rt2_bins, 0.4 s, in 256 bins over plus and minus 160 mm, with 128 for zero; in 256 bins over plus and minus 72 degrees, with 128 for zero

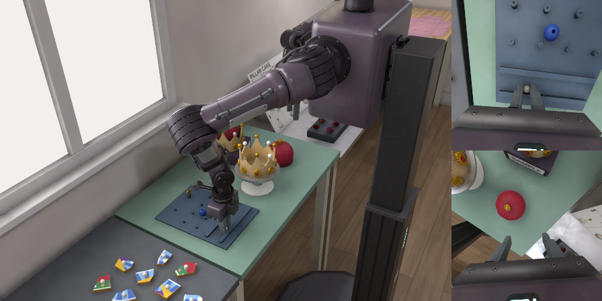R 351 -265 181, 0 0 -100, 71 -71 0, 66. L 319 263 21, 0 0 -100, 6 -100 0, 14. Base. Camera -296 1084 966, 49 -68 -54, -83 -56 -5

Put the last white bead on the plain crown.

0 128 128 128 128 128 128 103 129 124 137 128 128 126 229 128 128 128
